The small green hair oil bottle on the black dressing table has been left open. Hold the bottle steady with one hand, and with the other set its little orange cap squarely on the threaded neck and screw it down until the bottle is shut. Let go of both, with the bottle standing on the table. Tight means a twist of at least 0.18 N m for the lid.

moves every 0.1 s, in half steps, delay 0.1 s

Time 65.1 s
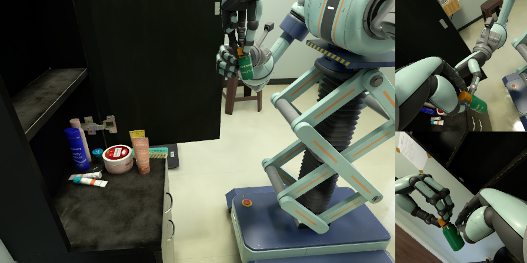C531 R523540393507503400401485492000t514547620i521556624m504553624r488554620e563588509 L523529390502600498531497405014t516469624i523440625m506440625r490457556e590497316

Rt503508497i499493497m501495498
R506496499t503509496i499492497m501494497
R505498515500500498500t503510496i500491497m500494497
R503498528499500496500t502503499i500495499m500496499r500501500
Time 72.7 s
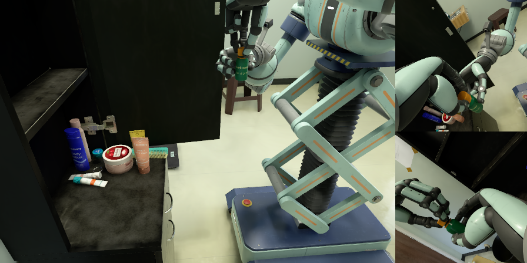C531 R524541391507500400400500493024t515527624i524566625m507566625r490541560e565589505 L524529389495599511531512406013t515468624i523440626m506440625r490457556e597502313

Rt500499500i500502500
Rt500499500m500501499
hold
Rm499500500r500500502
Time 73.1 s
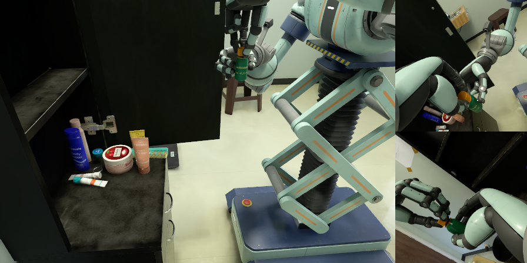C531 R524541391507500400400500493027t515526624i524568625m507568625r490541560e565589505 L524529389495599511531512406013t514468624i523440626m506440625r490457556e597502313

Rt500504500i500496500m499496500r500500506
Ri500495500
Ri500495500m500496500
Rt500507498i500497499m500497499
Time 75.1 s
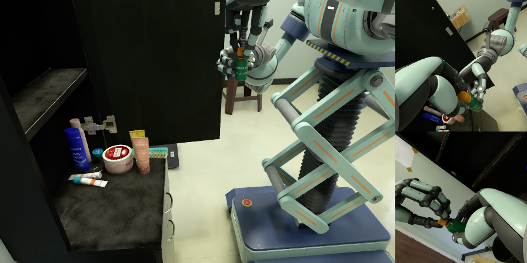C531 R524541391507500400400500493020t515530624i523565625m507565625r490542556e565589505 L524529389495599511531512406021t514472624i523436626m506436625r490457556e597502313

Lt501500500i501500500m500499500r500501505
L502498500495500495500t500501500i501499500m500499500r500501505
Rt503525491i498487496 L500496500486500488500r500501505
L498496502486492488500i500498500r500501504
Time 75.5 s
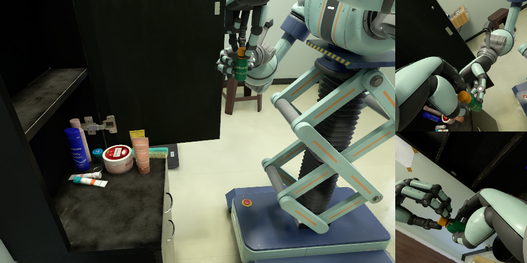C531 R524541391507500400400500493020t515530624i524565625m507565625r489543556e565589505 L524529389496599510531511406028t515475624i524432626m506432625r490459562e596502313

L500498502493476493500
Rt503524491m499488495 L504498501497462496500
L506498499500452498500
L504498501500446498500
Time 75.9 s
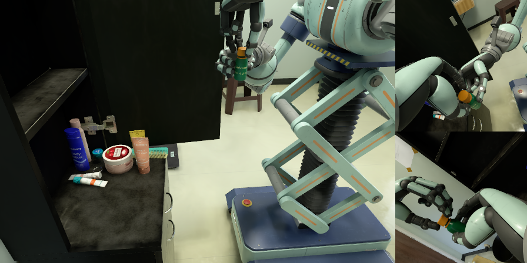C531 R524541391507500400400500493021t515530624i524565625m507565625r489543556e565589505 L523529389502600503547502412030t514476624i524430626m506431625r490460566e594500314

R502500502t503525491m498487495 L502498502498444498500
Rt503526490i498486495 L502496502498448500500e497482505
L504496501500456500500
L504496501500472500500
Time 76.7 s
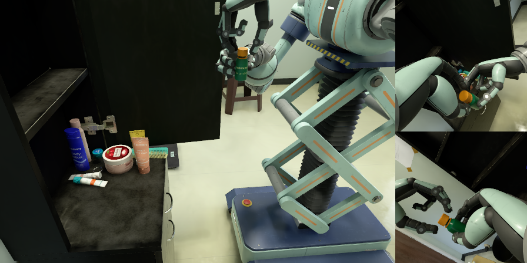C531 R524541391507500400400500493020t515530624i524565625m506565625r489543556e565589505 L523529389501600503585501448030t514476624i524430626m506431625r490460566e599498313

hold
hold
Rt503528489i497486495 L503498504
L503498506t501498500i500503500m500502500
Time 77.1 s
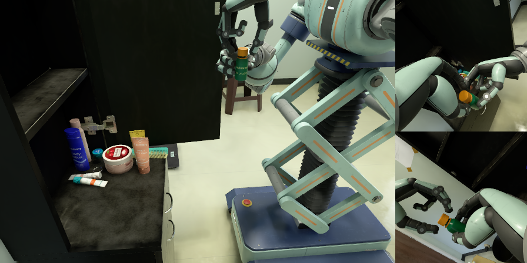C531 R524541391507500400400500493020t515530624i524565625m506565625r489543556e565589505 L523529389501600503585501447030t514476624i524430626m506431625r490460566e599498313

Rt503527490m500487495 Lt501495500i500506500m500505500
Lt500492500i500509500m500508500
L504498501t500490500i500506500m500510500
Lt500497500i500506500m500505500
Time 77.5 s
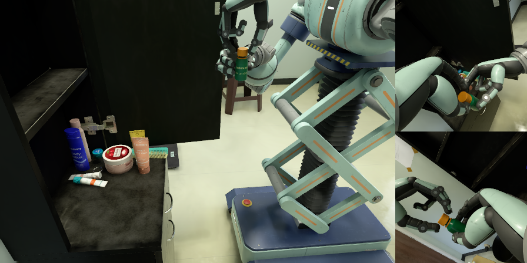C531 R524541391507500400400500493020t515530624i523565625m507565625r489543556e565589505 L523529389501600503585501447021t515471624i524436626m506435625r490460566e598497313

Lt500501500i500502500m499500500
Lt501487495i499508497m499505497r500500498
Lt503473489i497513494m499511494r500500497
Lt503474490i498512495
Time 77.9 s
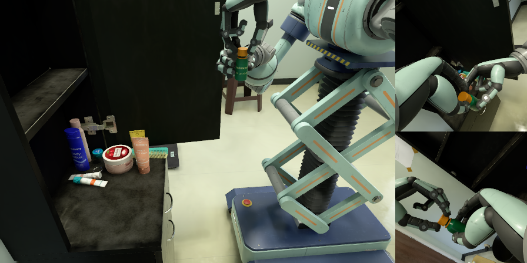C531 R524541391507500400400500493020t515530624i523565625m507565625r489543556e565589505 L524529390501600503585501447015t515470624i524440626m506439625r490460566e598497313

Lt502477492r500500497
Lt502478492i498512496r500500497
hold
Lr500500497
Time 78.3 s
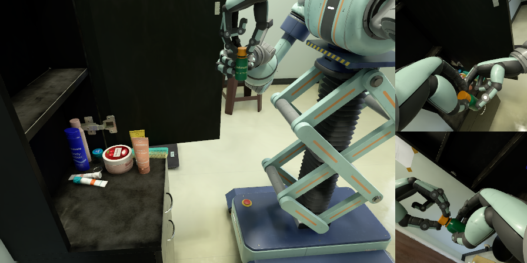C531 R524541391507500400400500493020t516529624i523565625m507564625r489543556e565589505 L524529389501600503585501447012t515467624i525440625m505440624r490459562e598497313

L502498500500504500500
L502498500500516500500
L502498500502530500500r500499498
L502498500502536502500
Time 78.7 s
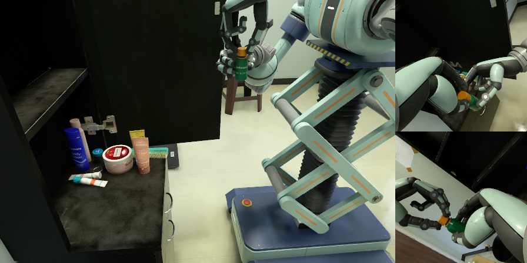C531 R524541391507500400400500493020t516529624i523565625m507564625r489543556e565589505 L524529389502600503582500443012t516467624i524440625m505440624r490459559e598498313

L502498500500538502500
Rt502528489i499487496 L502498502500538502500t498477491i497514495m500510496r500499498
L502498502500534502500t497473489i497515494m500511495
L504498499500520500500t497470487i497518493m500512495r500499499
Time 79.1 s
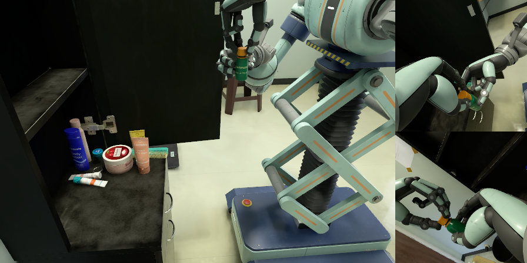C531 R524541391507500400400500493020t516529624i523565625m507564625r489543556e565589505 L523529389502600503564502423012t519467624i524439625m505441624r490458557e597499313

L504498499t497469485i497519492m500512494
L504498501500502500500
Lt496469486m501512494
hold
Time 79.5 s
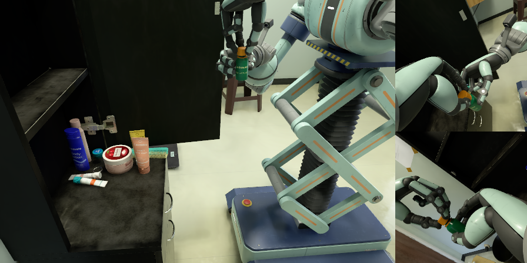C531 R524541391507500400400500493020t516529624i524565625m507564625r489543556e565589504 L523529389502600503556502417010t519466623i525439625m504442624r490457556e596499314

Rt501527490i498488497m499489496 L502498500500502500500
L504498499500514500500t495472487i495518493m500512494
L504498501500526500500
Rt501526491i499489497m499490496 L502498502502530500500t493474488i495517493m500511495
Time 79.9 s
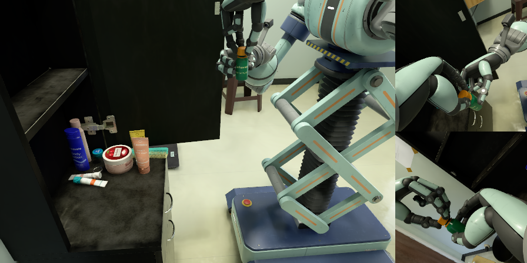C531 R524541391507500400400500493020t516529624i524564625m507564625r489543556e565589505 L523529389501600503553502415011t519466624i526439625m505441624r490457556e595500314

Rt501525491i499490497m499491496 L502498502502528500500e468490512
Rt501524491 L504498501500518500500t492475489m501510495
Rt501523492i499491497m500492497
Rt501524492
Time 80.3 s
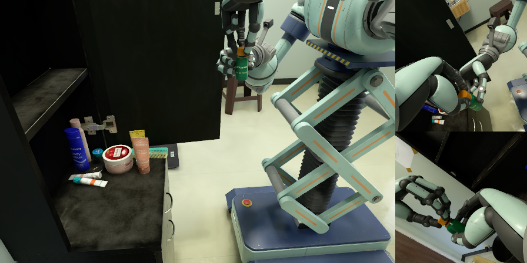C531 R524541391507500400400500493021t516528624i524564625m506563624r489543556e565589505 L523529389501600503537503407011t519466623i524438626m504442624r490457556e593499314

Rt501526490 Lt491475489
Rt501528490 L502498500500504500500
Rm499492497 L502498500500516500500
Rt501529489i498490497m499491497 L504498501500524500500t490474488
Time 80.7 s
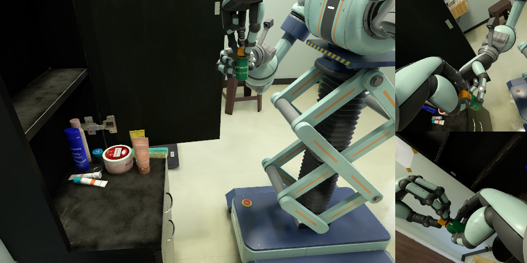C531 R524541391507500400400500493021t516528624i524564624m507563624r489543556e565589504 L523529389501600503536503407011t519466624i524438626m505442624r490457556e593499314

L504498501500518500500
hold
hold
Rt502524490 Lt496471487i497518493m500514493
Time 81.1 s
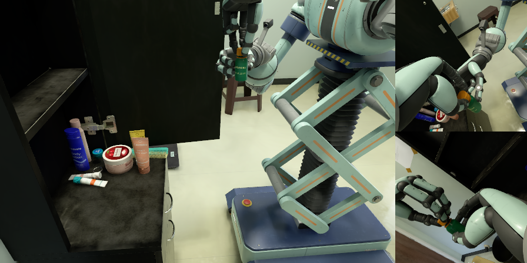C531 R524541391507500400400500493018t515530624i524564624m506563624r489543556e565589505 L523529389502600503525503403011t514466623i524440625m505440625r490457556e591499315

Rt503513495i499490498m500492497 Lt505472488i497514494m500518491
Rt499482507i501504502m501506503r501498510 L500498502t513476492i499505498m499520490
Ri501506503 Lt518481495i499500500m499519490
Rt499484506i501507503 Lt520481495i500499501
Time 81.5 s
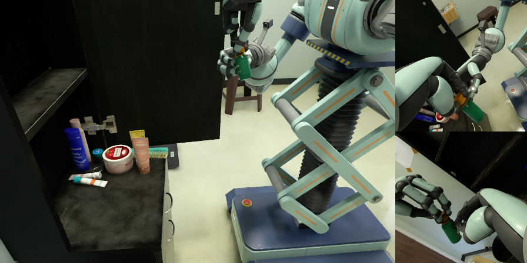C531 R524541391507500400400500493000t516547619i523558624m506556622r490542558e565589505 L523529389502600503525502403003t497462619i522451621m507437626r490457556e591499315

Rr500500503 Lt520480494
Lt517479493m498516492
Lt514480494i499505498m498515493
Ri500499499 Lt513481494m498515492
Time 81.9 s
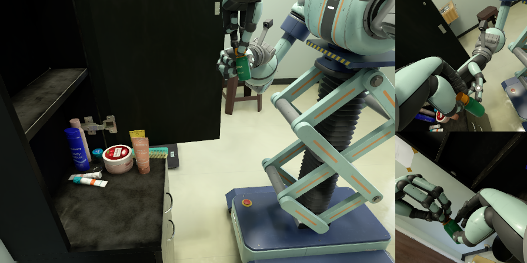C531 R524541391507500400400500493017t514532624i524565627m507562625r490541566e565589505 L523529389502600503525502403010t506466622i523444624m508437626r490457556e590499315

Rt501499500i500498499 Lt512481494i498507497
R502498502t501500500i500497499 L504500501500500500500t510482494m499514493
R503498504t501496500i500500499m500504501 Lt509483495m499513494
R503498506t501498500i499498499m500501501 L502498502t508483495i498508497m499512495
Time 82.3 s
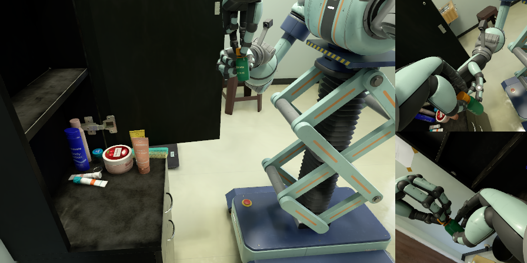C531 R524541392508500400400500492018t514531624i524565626m507562625r490541566e565589505 L523529389502600503525502403012t512467623i524442625m507438625r490457556e590499315

R501498518t501495500i499501499m500504501 Lt505484495i498508497m499510495
R500498535t500494500i499505499m500507500 L502498500t500489497i498505498m500504498
R498500547t500492500i500509500m500510500 Li498506498
R499498551t500491500i500511500m500511499 Lt498489497i498507498
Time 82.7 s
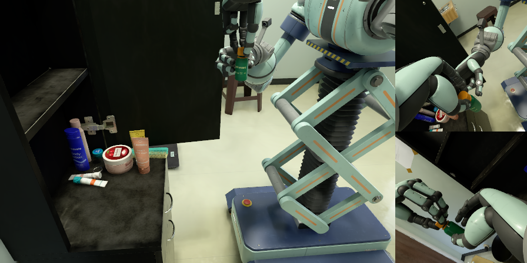C531 R524541396507500400400500493026t515525625i523567625m507567626r490541566e565589509 L523529389502600503525502403013t518469624i524440625m506441624r490457556e590499315

R500498547t500491500i500509501m500509500
R500500536t500494500i500506500e490488545
R500500522e487488531
Lt500487496
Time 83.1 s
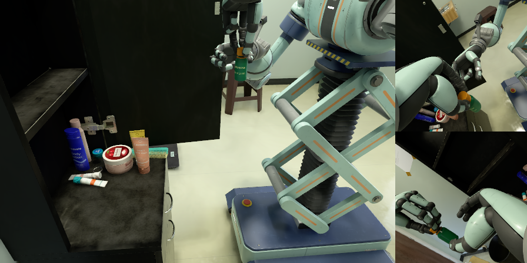C531 R523541405507500400400500493048t515515625i523578626m507579626r490541566e565589519 L523529389502600503525502403014t516469624i523440626m506440624r490457556e590499315

hold
Li499508497m500505498
Lt500486496
L496498499500494500500
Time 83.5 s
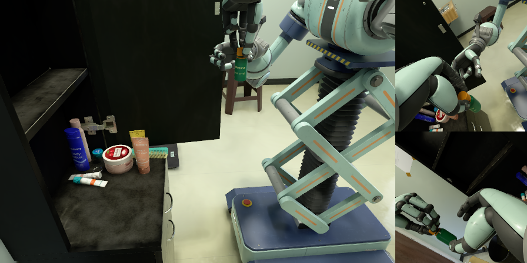C531 R523541406507500400400500493050t515515625i523579625m507579626r490541566e565588520 L523529389502600503525502403013t516469624i523440626m506440624r490457556e590499315

L487498494500484500500
L476498488500474502500t500485495m500506497
L469498485500468502500
L465498484500466500500
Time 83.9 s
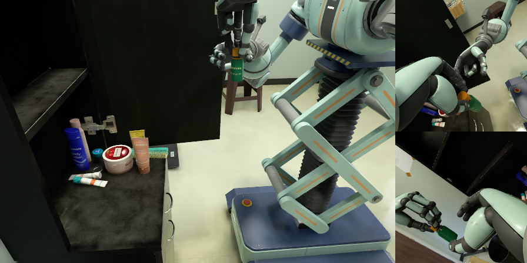C531 R523541407507500400400500493050t515515625i523579625m507579626r490541566e565588520 L520529388501600503535503406013t515469624i524440625m506440624r490457556e591499315

L463498484498464500500t501485495m500507497
L458510483498462502500i498508497
L452524482498462502500
L445546477500462502500e470498512
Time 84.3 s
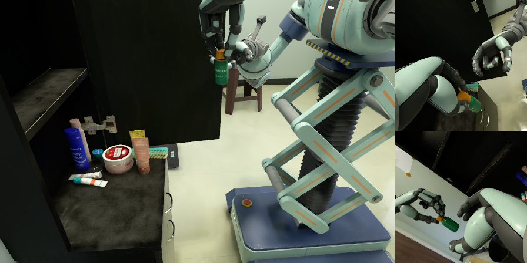C531 R523541407507500400400500493050t515515625i523579625m507579626r490541566e565588520 L511530384500600503559502419013t514468624i523440625m506440624r490457556e590498315

L439568474500462502500
L434578473498464502500
L434582473498464502500
L434580473498464502500
